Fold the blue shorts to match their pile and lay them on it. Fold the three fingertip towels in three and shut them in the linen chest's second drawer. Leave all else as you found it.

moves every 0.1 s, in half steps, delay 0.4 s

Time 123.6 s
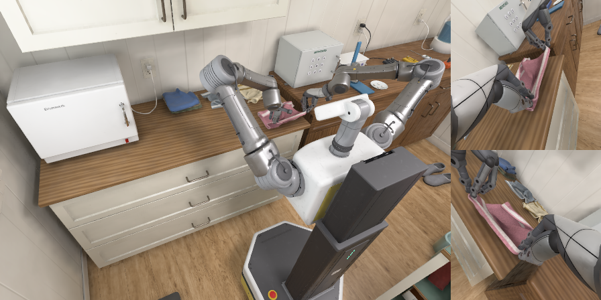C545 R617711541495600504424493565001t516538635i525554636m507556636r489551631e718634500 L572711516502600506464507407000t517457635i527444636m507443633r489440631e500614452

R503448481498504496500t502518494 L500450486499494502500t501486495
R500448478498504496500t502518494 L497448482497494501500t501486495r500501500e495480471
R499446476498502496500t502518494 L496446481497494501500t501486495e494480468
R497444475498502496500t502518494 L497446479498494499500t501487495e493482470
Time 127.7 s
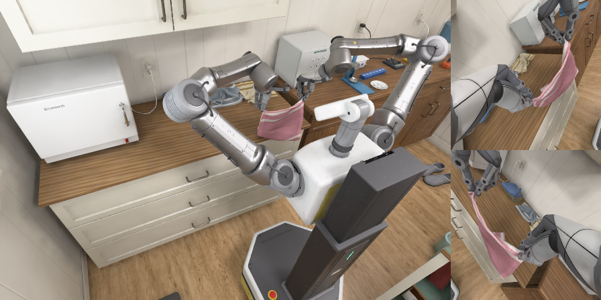C545 R595669505500600500427500569000t516538635i525553635m507556636r489551631e700608495 L547669484500600500487500401000t518455634i527443637m507443633r489444630e478607402

R501462498t502518494 L499462497t501486495
R502452497t502518494 L500452496t501486495e506492487
R502446497t502518494 L500446496t501486495e508490488
R501442498t502518494 L499442497t501486495e507492493
R500442500t502518494 L498442499t501486495
R501444498t502518494 L498444499t501486495
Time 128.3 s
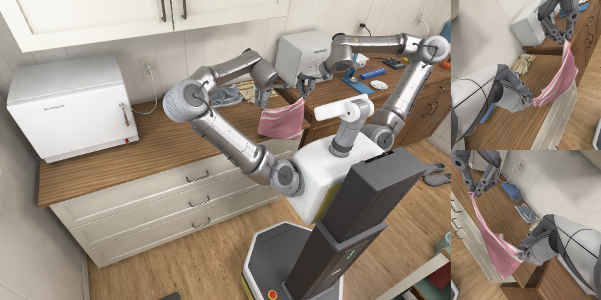C545 R595665506500600500427500569000t516538635i525553635m507556636r489551631e700608494 L547665484500600500487500401000t518455634i527443637m507443633r489443630e478606401

R501446498t502518494e496488488 L501446498t501486495
R503450499t502518494 L502450497t501486495
R502460497t502518494 L500460496t501486495
R499478497t502518494 L499478497t501486495
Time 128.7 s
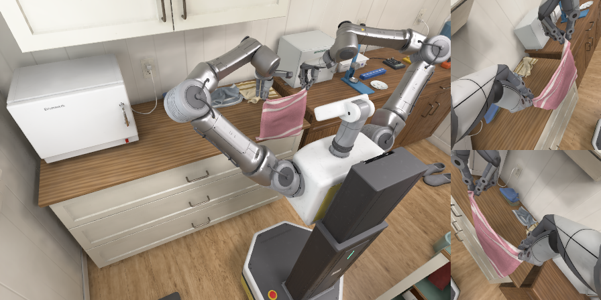C545 R595651506500600500427500569000t516538635i525553635m507556636r489551631e700607492 L547651484500600500487500401000t518455634i527443637m507443633r489443630e480604398

Rt502518494 Lt501486495
Rt502518494 Lt501486495
Rt502518494 Lt501486495
R502498497t502518494 Lt501486495
